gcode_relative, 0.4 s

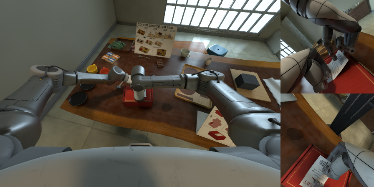R 518 -4 116, 50 0 -87, -87 0 -50, 2, tips 16 36 133, 17 62 135, 7 48 70, -11 46 63. L 582 6 97, 1 -25 -97, -3 97 -25, 0, tips 23 -48 87, 18 -56 136, 7 -47 80, -11 -44 72. Base. Head 0 57. Camera 125 1 754, 54 0 -84, 0 -100 0

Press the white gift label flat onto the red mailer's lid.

T1 G91 G1 X0.0 Y0.0 Z0.0 A0.0 B0.0 C0.0 S10.2
T1 M100 (thumb) 0.7 1.4 0.0
T1 M100 (index) -0.2 5.2 -0.3
T1 M100 (middle) 0.1 0.9 2.7
T1 M100 (ring) 1.1 -2.5 5.4
T2 G91 G1 X-0.9 Y1.1 Z0.8
T2 M100 (index) 0.8 0.9 -0.7
